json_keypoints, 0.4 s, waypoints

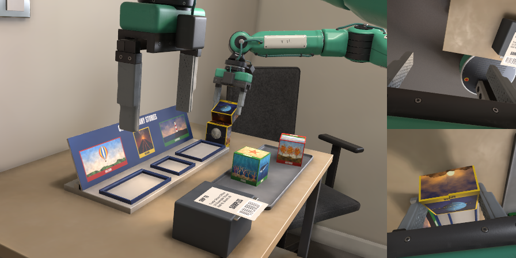R 738 -285 109, 0 22 -98, -100 1 0, 69. L 511 480 282, 0 0 -100, 0 -100 0, 110. Base. Camera 261 883 401, 43 -86 -28, -88 -47 9
{"right": {"points": [737.3, -311.8, 225.6, 782.4, -285.8, 108.6, 693.2, -284.8, 108.5]}, "left": {"points": [511.7, 479.8, 402.2, 511.5, 414.5, 282.3, 511.5, 544.5, 282.0]}, "base": [0.0, 0.0, 0.000]}

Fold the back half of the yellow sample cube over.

{"right": {"points": [736.4, -369.2, 189.7, 781.2, -299.6, 92.4, 693.9, -298.5, 92.2]}, "left": {"points": [511.5, 479.9, 402.2, 511.4, 414.9, 282.3, 511.4, 544.9, 282.2]}, "base": [0.0, 0.2, 0.000]}
